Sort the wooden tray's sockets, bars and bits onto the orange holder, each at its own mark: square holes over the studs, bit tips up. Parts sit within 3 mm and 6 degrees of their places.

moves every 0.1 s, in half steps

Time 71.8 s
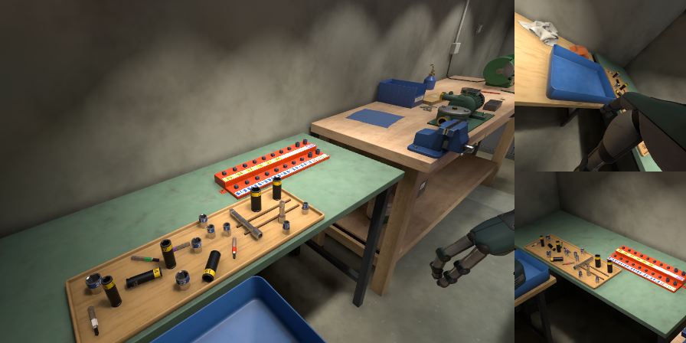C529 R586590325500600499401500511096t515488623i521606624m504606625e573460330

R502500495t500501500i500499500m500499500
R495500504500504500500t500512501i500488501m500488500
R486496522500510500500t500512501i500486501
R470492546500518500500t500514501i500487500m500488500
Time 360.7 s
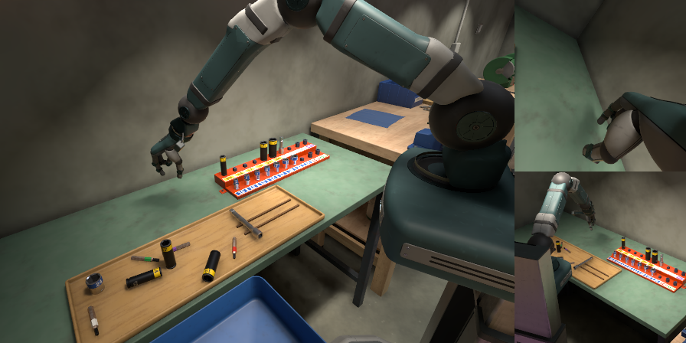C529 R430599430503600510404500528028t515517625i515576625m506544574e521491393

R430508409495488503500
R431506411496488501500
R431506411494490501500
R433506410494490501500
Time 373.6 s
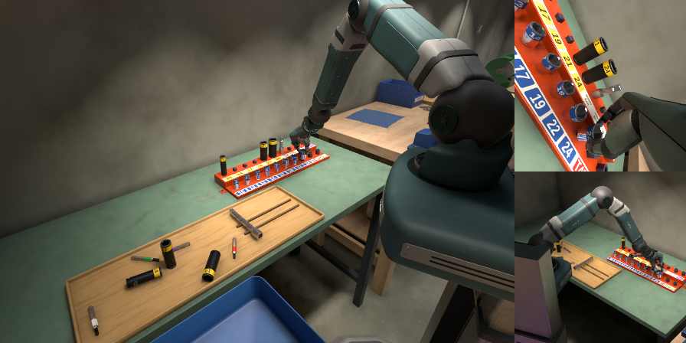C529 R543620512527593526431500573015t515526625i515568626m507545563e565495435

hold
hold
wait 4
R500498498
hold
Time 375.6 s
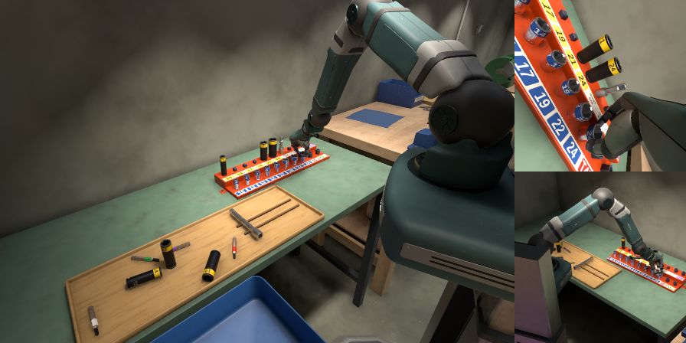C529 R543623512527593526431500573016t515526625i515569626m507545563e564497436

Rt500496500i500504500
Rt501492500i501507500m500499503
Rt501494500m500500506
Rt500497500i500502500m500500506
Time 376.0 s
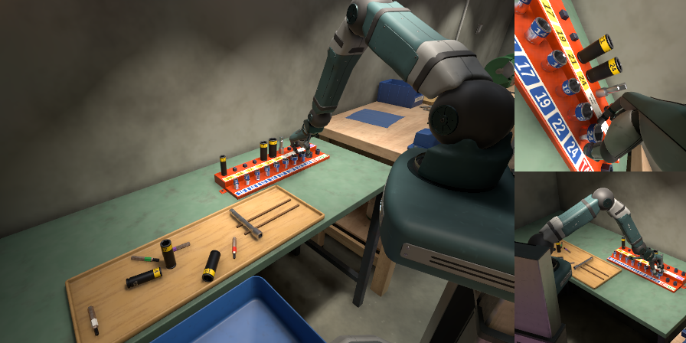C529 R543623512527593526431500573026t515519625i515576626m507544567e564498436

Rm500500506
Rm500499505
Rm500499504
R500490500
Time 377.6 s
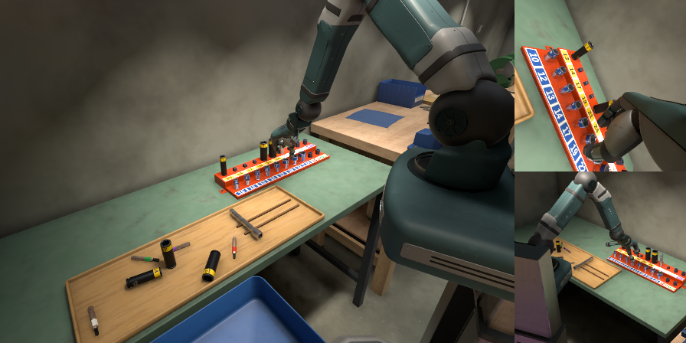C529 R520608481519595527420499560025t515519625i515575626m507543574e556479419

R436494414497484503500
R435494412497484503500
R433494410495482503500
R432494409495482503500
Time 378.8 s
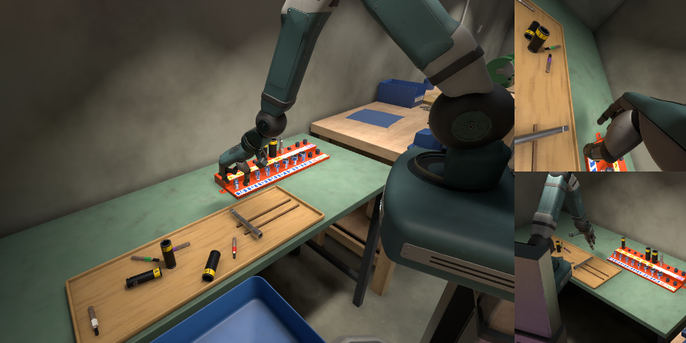C529 R479604425505597523403499523025t515519625i515575626m507543574e538472393

R432494407494480501500
R432494407496480501500
R432494409496482501500
R435494412494484501500
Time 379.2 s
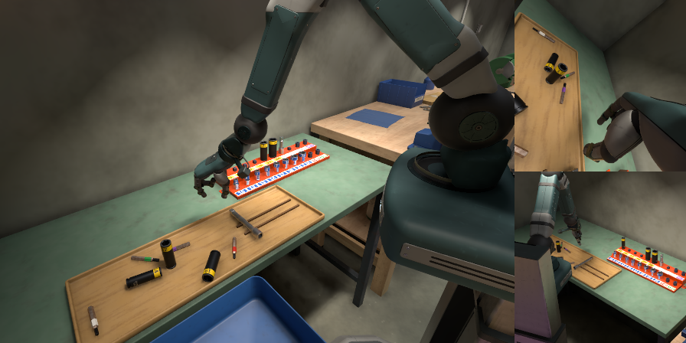C529 R465603407502598520400500509025t515519625i515575626m507543574e533472384

R443494418496486501500
R449496427496486501500
R452496433496488501500
R455500434496488501500
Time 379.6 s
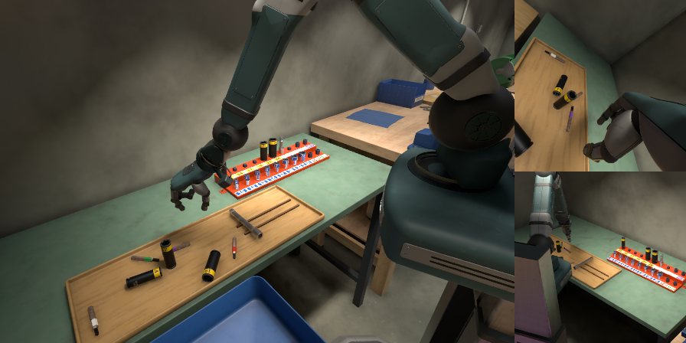C529 R455602392500598518400500500025t515519625i515575626m507543574e529474377

R455500436496490501500
R455504436496490499500
R455508436498490498500
R461518443498490500500
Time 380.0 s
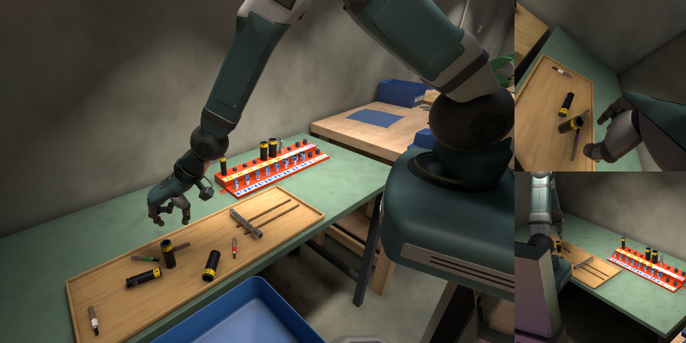C529 R445603379499599516400500492025t515519625i515575626m507543574e525477371

R469528454498494500500
R478532468498496500500
R490528484
R499518494
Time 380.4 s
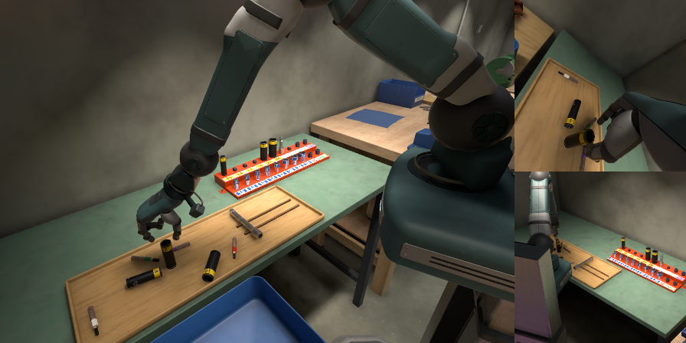C529 R441609374499599515401501489025t515519625i515575626m507543574e520483369

hold
hold
hold
hold
R500500502
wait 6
R500494500498504500500t500504499i500494499
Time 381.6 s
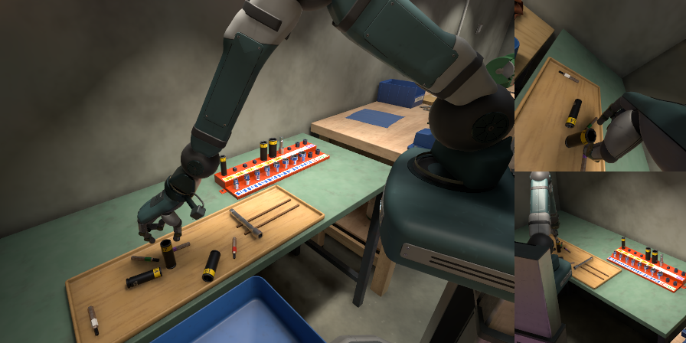C529 R442610374499599515401500490025t515519625i515575626m507543574e519484369

R500490500494508501500t501508498i501490498m500501498
R500492502494510501500t500503499i500496499m500501501
R501496504494510501500t500504499i501495499m500500499
R498496502492510500500t500498501i500503501m500500502
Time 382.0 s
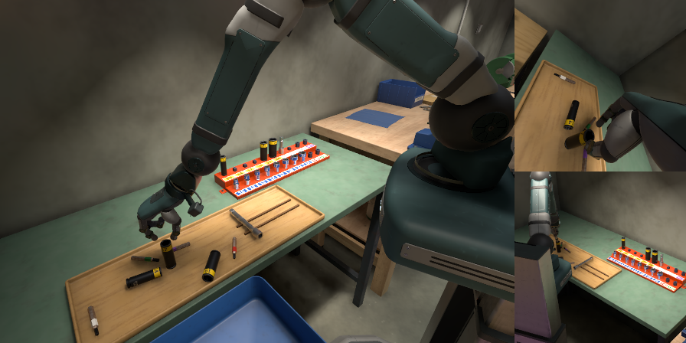C529 R442608374499599511400499496017t515524623i515568625m507544573e520483369

R500498502492510500500t500498501i500503501
R500498502492510502500
R500498502492510502500
R500498502492510502500
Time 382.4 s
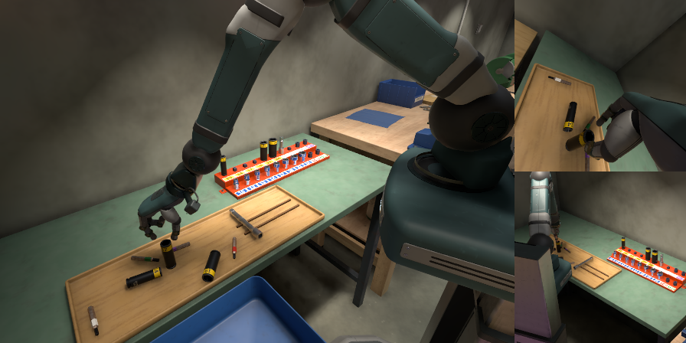C529 R442608374499600505400498504020t515522624i515571626m507544574e520482369

R500500502492510500500
R500500502492510500500
R498500502492510502500
R501500504492512502500
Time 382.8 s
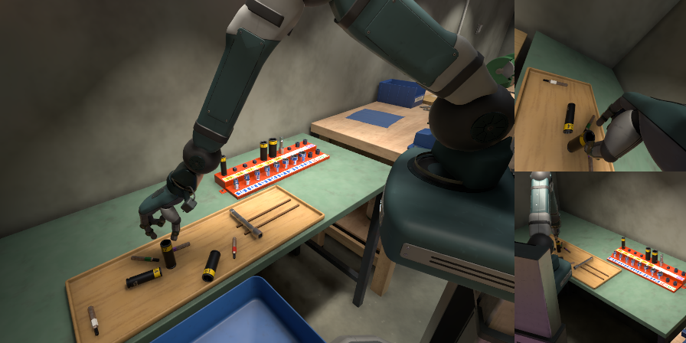C529 R441608374498600500401498511020t515522624i515571626m507544574e520482370

R501502504492512500500
R501502504492512500500
R500502502490512502500
R500502502490514502500
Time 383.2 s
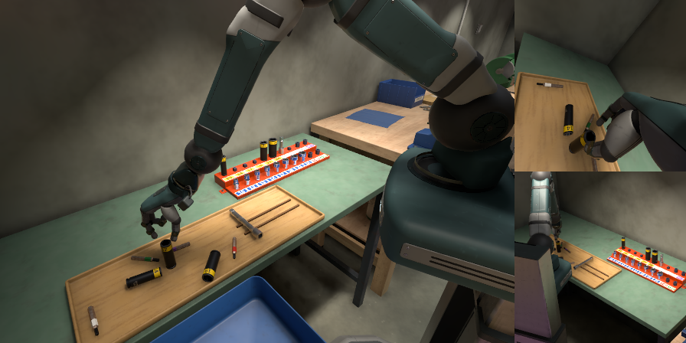C529 R442608375497600493402499521020t515522624i515571626m507544574e520483370

R501504504490512502500
R501506504492512502500
R501508504492512500500
R500516502492510500500
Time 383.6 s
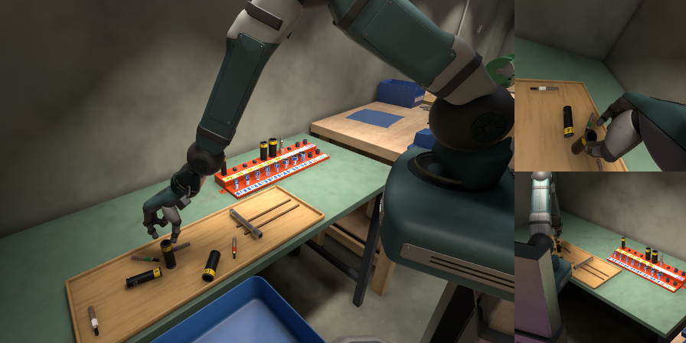C529 R442609375496599487404500530020t515522624i515571626m507544574e519483371

R500524502494508501500
R500524502
R500520500
R500512500
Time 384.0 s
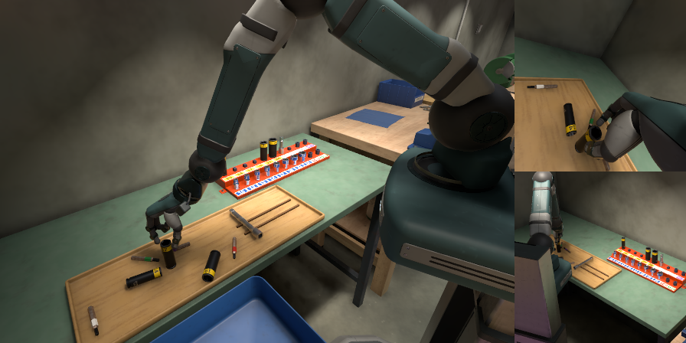C529 R442614375495599485406500533020t515522624i515571626m507544574e517487371

hold
hold
hold
Rt500505500i500495500
hold
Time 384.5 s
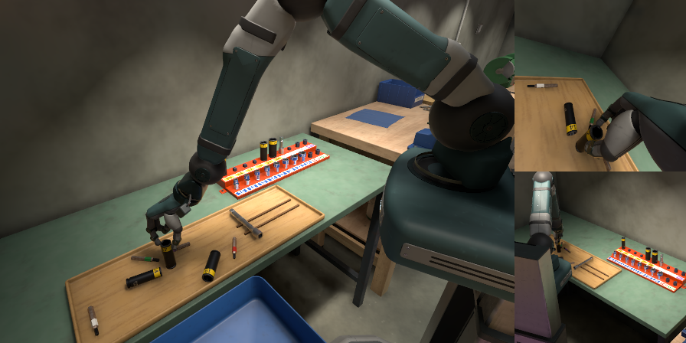C529 R442615375495599485406500533017t515525624i515569626m507544574e517487371

Rt500505500i500494500
Rt500504500i500494500
Rt500499500i500496500
Rt500503499i500496498m500500499
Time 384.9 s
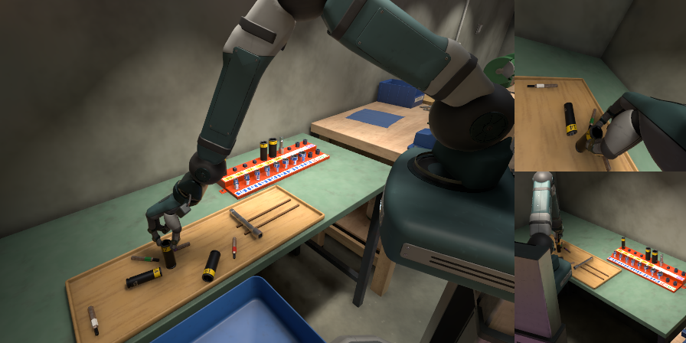C529 R441615375495599485406500533013t515526625i515565626m507544574e517487371

Rt500506499i500494498m500500497
R502500500i501495498
Rt500507499i501494499m500500497
Rm500500497
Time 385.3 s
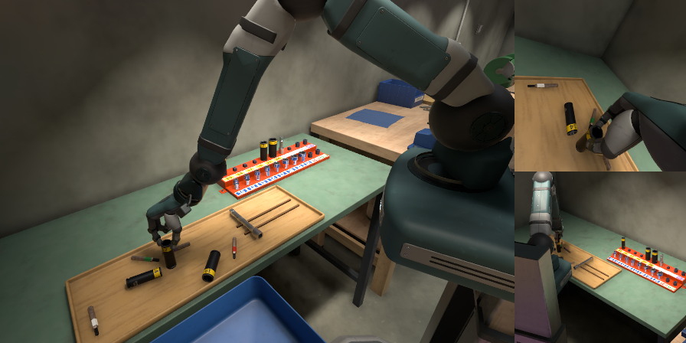C529 R442615375495599485406500533012t515528624i515565625m507544571e517487371

Rm500500497
Rm500500497
hold
R500500500504496499500m500500497
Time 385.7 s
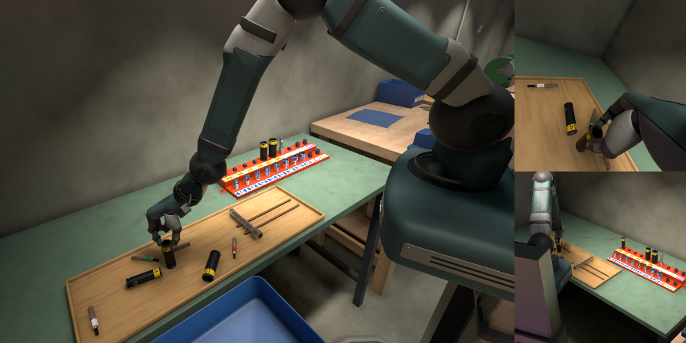C529 R442615375495599485405500533012t515528624i515565626m507544568e517487371

R500502498509486496500
R499504496515478495500
R499504496518474496500
R500504498518474496500
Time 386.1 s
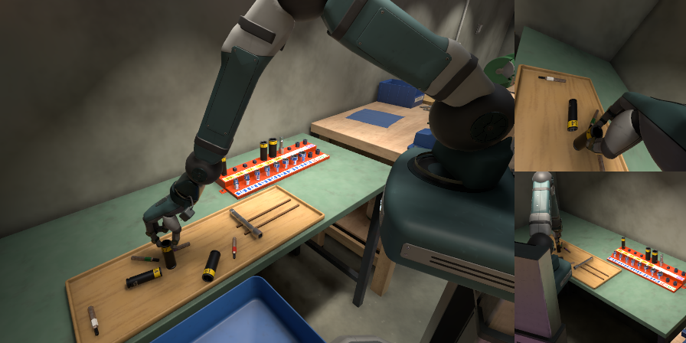C529 R442615375499600496401500517011t515528624i515564626m507544566e517487371

R500502498518474498500
R499502496518474498500
R501502496518474498500
R501504496518474500500
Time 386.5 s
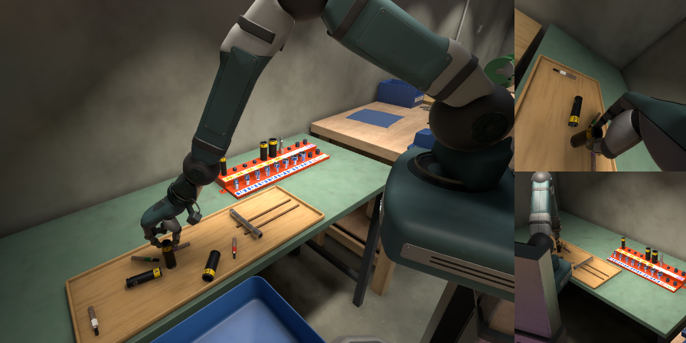C529 R442615375500600509400500498011t516528624i515564626m507544566e516487370

R501504496519474502500
R501504496519474502500
R501502496519474502500
R501502496519474504500
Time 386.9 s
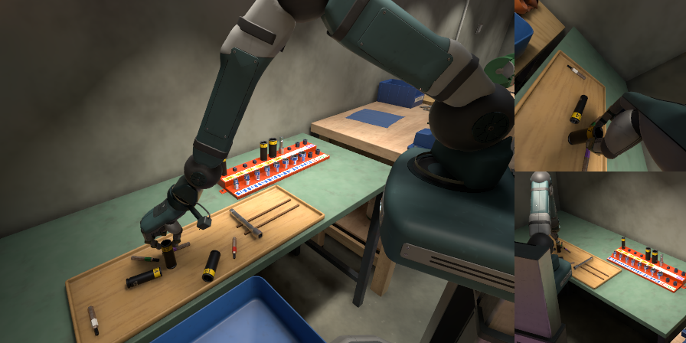C529 R442615375495597522402500479011t516528624i515564626m507544566e516487369

R503504495520476506500
R503504497515482503500
R502504498508490500500
hold
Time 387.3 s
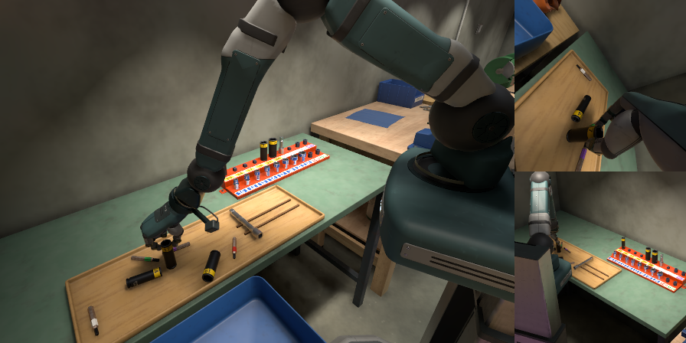C529 R442616374490595530405500468011t515528624i515564626m507544566e516488368

hold
hold
R500484502t500509497i501491497m500501499
R501464506498502500500t500510497i501490497m500501498
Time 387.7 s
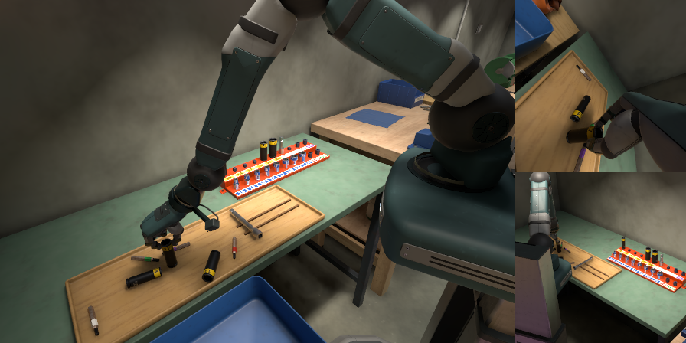C529 R442614375490595530405500468011t515528624i515564625m507545565e517487368

R507452523498506500500t500511497i502489497
R516452544498510500500m500500498
R522460563500514500500
R524472572500516500500
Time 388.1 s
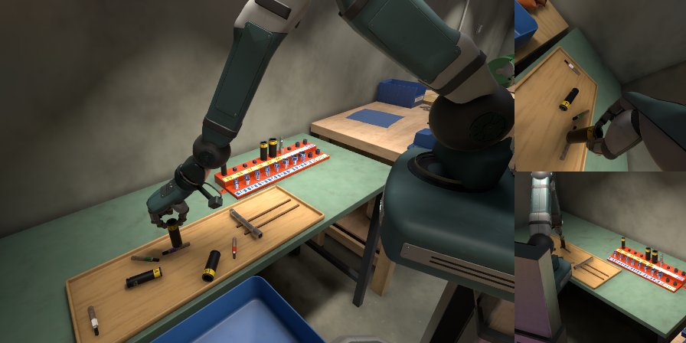C529 R445605384492595530403500476011t515528624i516564625m507545563e522480371

R527480576500516500500
R528484578500518500500
R528486578500518500500
R528490580500518498500
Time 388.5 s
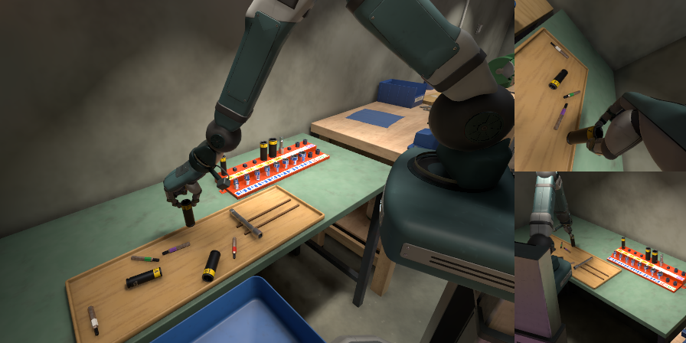C529 R451602400496595530401499488011t515528624i516564625m507545563e527477378

R530490588500520498500
R532490595500522500500
R535488601500522500500
R538488604500524500500
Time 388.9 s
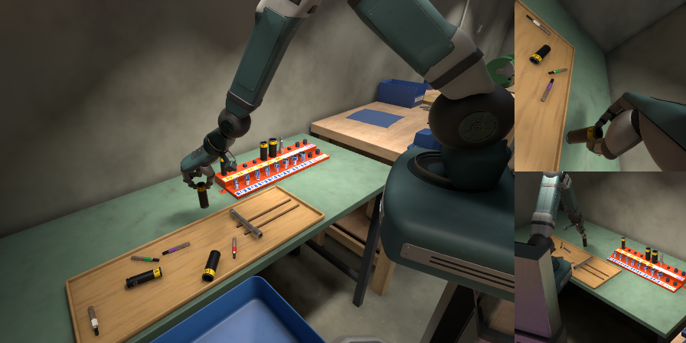C529 R458600419501596529400500504011t515528624i516564625m507545563e531475386

R538488606500524500500
R540490608500524500500
R538490608500524500500
R538488608500522500500
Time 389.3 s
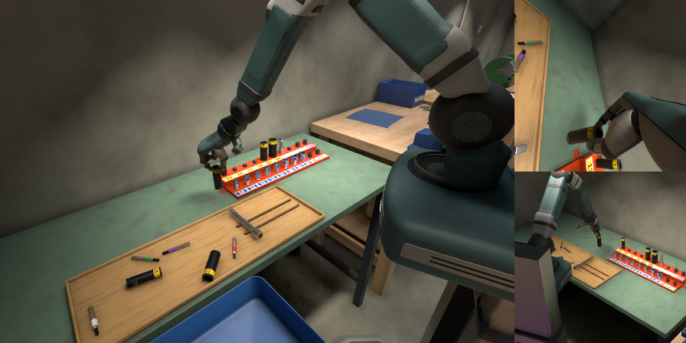C529 R466598441506596528402500521011t515528624i516564625m507545563e535475394

R540488606500522500500t502511497
R539488602500522500500
R535490593500520500500
R531492583500516500500
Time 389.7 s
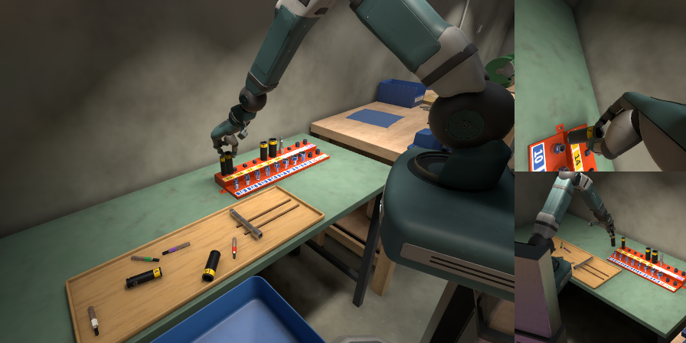C529 R473596461510596526406500535011t516528624i516564625m507545563e539477402

R529494575500514500500
R528494572500514500500
R526496572500514500500
R526498572500512500500
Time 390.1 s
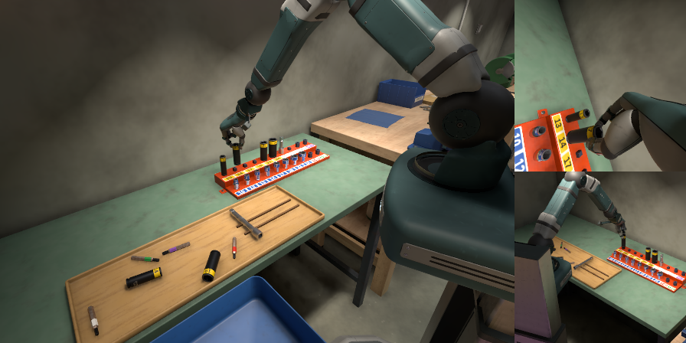C529 R478595476512596524411500545011t516529624i516564625m507545563e541480409

R526504570500512500500
R525510568500512500500
R523522556500510500500
R517530541500508502500
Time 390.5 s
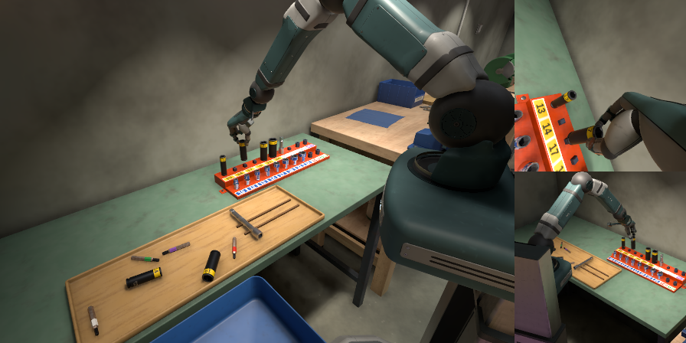C529 R483599489514596522414501552011t516529624i516564625m507545563e543485415

R509530523
R504522507
R502512500
hold
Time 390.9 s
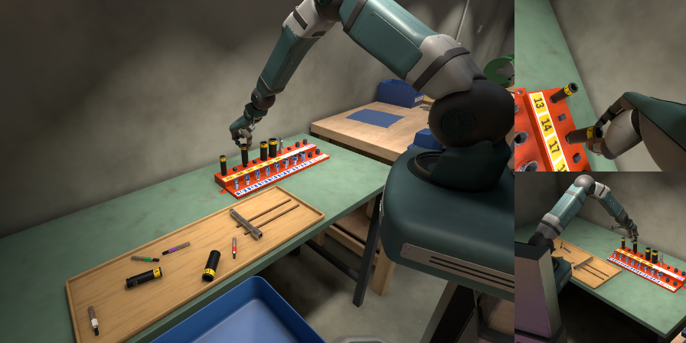C529 R484603490514596523415500553011t516529624i516564625m507545563e542489418

R500498500
hold
hold
hold
